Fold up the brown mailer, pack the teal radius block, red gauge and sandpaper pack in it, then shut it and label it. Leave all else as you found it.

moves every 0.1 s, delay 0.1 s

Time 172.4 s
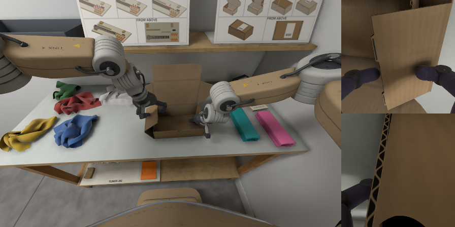C549 R536626344497586551400500495004t500486631i500507629e583537306 L480602337528594520405530492043t500530630i500470630e418523297 E497549

L467475498501500481500
L465475498501501482500t500499500
L462480499501501483500t500499500
L458488500501500484500
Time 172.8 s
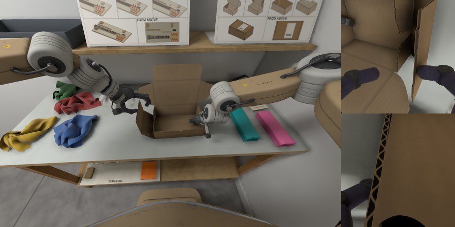C549 R536626344498586551400500495004t500486631i500507629e584537306 L466592336551583522416554493045t500531630i500470630e391526288 E497549

L455499501500500485500
L452508502500500487500e469518471
L462510501501500491500
L480506500
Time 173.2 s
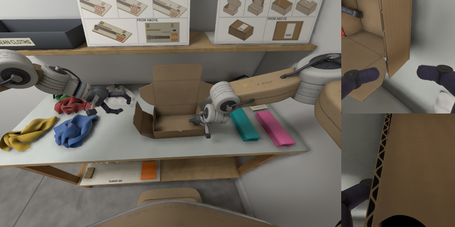C549 R536626344498586551400500495004t500486631i500507629e584537306 L448593338566571523428569493045t500531630i500470630e374534275 E497549

hold
hold
L501498499
L504504499
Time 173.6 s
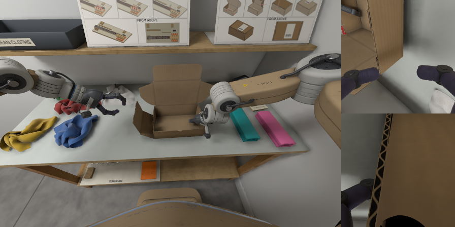C549 R536626344498586551400500495004t500486631i500507629e584537306 L445594338568570523429571494045t500531630i500470630e371536272 E497549

Rt500513491i500485489 L510515500
Rt500509494i500490493 L515524500
Rt500507496i500493496 L517527500
Rt500508495i500492495 L520524500500500500500
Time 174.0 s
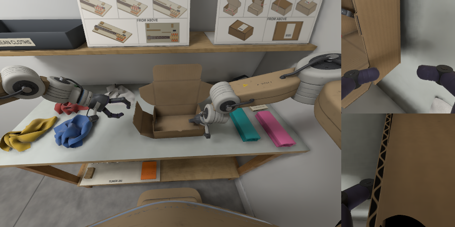C549 R536626344498586551400500495004t500486631i500507629e584537306 L449601338568570523429571494045t500531630i500470630e373538274 E497549

L525518501
Rt500507496 L529513501
L531511501500500499500
L532508501501500498500e517507515
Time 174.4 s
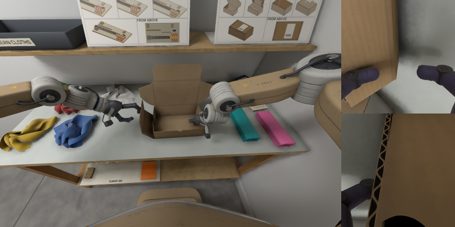C549 R536626344498586551400500495004t500486631i500507629e584537306 L459609339568570522430571494045t500531630i500470630e378544279 E497549

L533504502
Rt500508495 L534500502500500501500i500501501
Rt500507496 L534497501499499506500
L532497501499500511500
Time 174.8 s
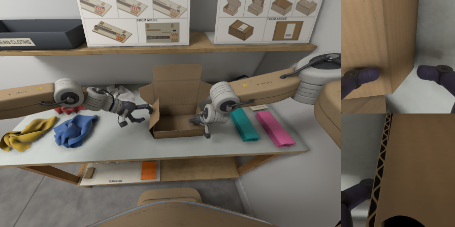C549 R536626344498586551400500495004t500486631i500507629e584537306 L473611340569569522430571494044t500531630i500470630e385546285 E497549

Rt500508495 L527500501499500516500
L519503500499500519500
Rt500507496 L512504499499500520500i500498502
Rt500509495i500490494 L507506499499500520500i500498502
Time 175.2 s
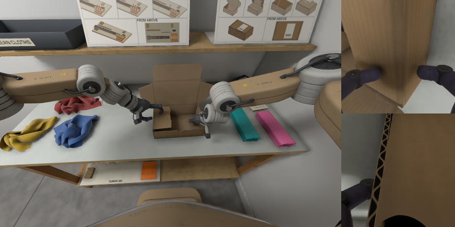C549 R536626344498586551400500495004t500486631i500507629e583537306 L482612341552583521416554493043t500531630i500471630e400540294 E497549

Rt500508495i500492495 L503508500499499521500
Rt500507496 L501511499499499521500i500498501
Rt500508495i500491495 L501514499498500521500
Rt500509494i500489493 L500512499499500517500
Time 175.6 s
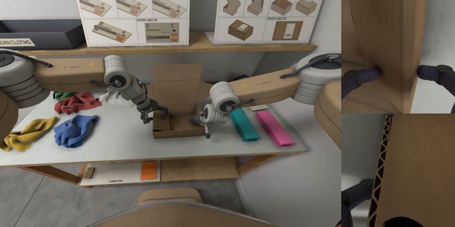C549 R536626344498586551400500495005t500486631i500507629e583537306 L483616341527594519404528492045t500531630i500469631e418533299 E497549

Rt500508495i500490494
Rt500509495 Li500501500
Rt500511494i500487492 Li500502500
Rt500512493i500486491
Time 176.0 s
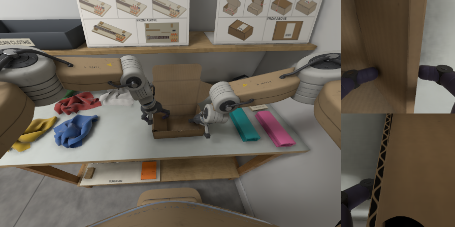C549 R536626344498586551400500495004t500486631i500507629e583537306 L482619341516597519402518492046t500531630i500468631e429533300 E497549

Rt500510494i500487492 Li500503500
Rt500511493i500485491 L499500498t500494500i500499500
Rt500513492i500484489 L498504498501500502500t500493500
Rt500514491i500482487 L496508498503499503500t500498499i500504499e504501501
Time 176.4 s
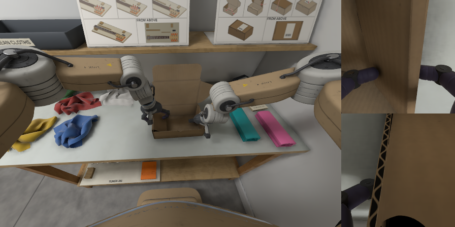C549 R536626344498586551400500495004t500487631i500508629e583537306 L482619341515597519402517492044t500528630i500468631e429533300 E497549

Rt500513492i500483489 L496510498504499504500t500499499i500509498
Rt500513491i500483488 L495510498505500504500i500509498
Rt500513492 L495509498506500505500t500498499i500506499
L496507499507499506500t500497499
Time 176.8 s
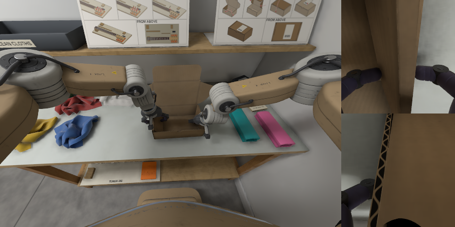C549 R536627344498586551400500495004t500487631i500508629e583538306 L480624341510596525401512492036t500526629i500473629e430534300 E497549

Rt500514491i500482487 L498506499508499506500i500504499
L498506499508500506500t500497500i500505499
L498506499508499507500t500497500i500506499
L498506498507499506500t500497499i500507499
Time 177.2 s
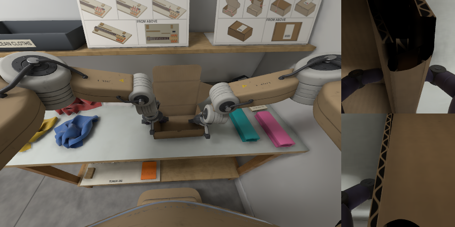C549 R536627344498586551400500495004t500487631i500508629e583538306 L479627341501594535400505492031t500523629i500476629e433536300 E497549

L498503498505500504500t500496499i500507499
L498501499t500496499i500508498
Lt500496499i500508498
Lt500496499i500509497
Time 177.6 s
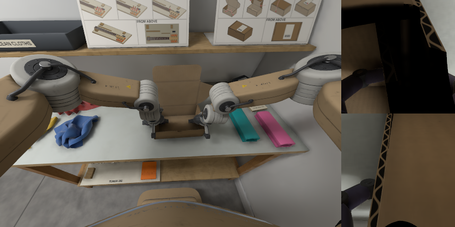C549 R536627344498586551400500495004t500487631i500508629e583538306 L479629341497591541400500492021t500518628i500480628e437537300 E497549

Lt500495499i500509497
R499498499500500500500 L499498499t500495499i500510497
Lt500494498i500511496
Lt500493498i500512495
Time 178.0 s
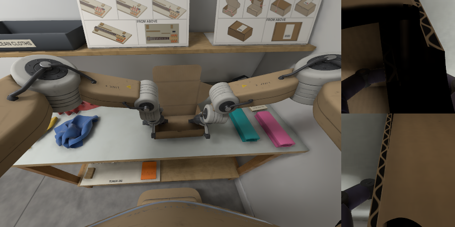C549 R536627344498586551400501495004t500487631i500508629e583538306 L479629341497591540400500492017t500516628i500483629e437537300 E497549

L500499499t500492497i500513494
Lt500491496i500515493
R500499499t500510494i500487491 L499499499i500516492
R500500499501500501500t500506496i500492495 L497499498t500490495
L497499498501500500500t500489495i500517491
R501500499t500508495i500489493 Li500518490
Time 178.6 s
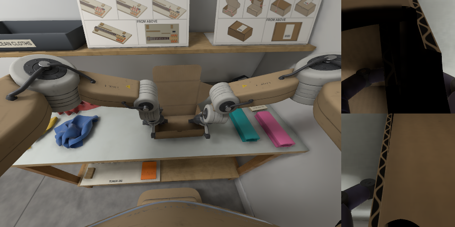C549 R536627344497586551400500495004t500487631i500508629e583538306 L479629341497591541400500492016t500515629i500483629e437537300 E497549

Rt500509494i500488492 L498499499502500501500t500489494i500519489
R500500499501500500500t500511494i500486491 L499498499t500489494i500518489
Rt500512493i500484490 L500497499502500500500t500490495i500514493
Rt500513492i500483488 L500497499502500500500i500515492
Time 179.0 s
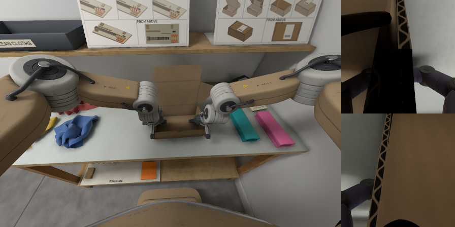C549 R536627344497586551400500495004t500487631i500508628e584538306 L478629341496591542400500492005t500511628i500489627e437537300 E497549

Rt500514491i500482487 L500497499t500489494
Lt500488493i500517490
L500498499501500500500
hold
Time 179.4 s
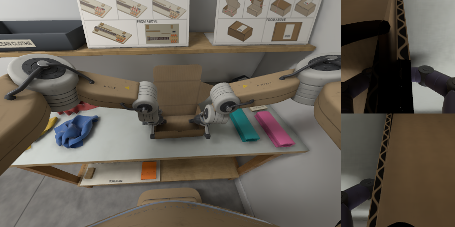C549 R536627344497586551400500495004t500487631i500508628e584538306 L478628341497590543400500492004t500510629i500489629e436537300 E497549

hold
L500499499503500502500t500490494i500514492
L500499499506500503500t500492495i500511494
L500499498507500504500t500493496i500509495
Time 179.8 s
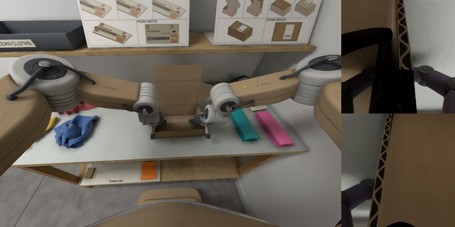C549 R536627344497586551400500495004t500487631i500508628e584538306 L478628341495589546400499492004t500510629i500489629e437537300 E497549

L500499498507500504500t500494496i500508496
L500500499508500504500t500495497i500507497
L500501499509500503500i500506497
L500503498509500502500t500496497
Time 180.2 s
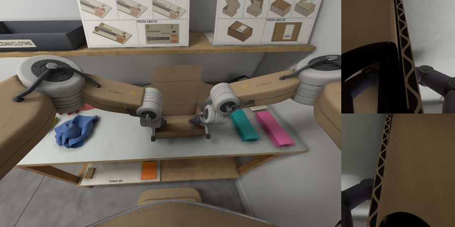C549 R536627344497586552400500495004t500487631i500508628e584538306 L478627342492585553400495493005t500510630i500489630e440537299 E497549

L501504498507500502500i500505497
L500505498507500502500t500496498
L500506498508500501500t500496498
L500506497508500501500
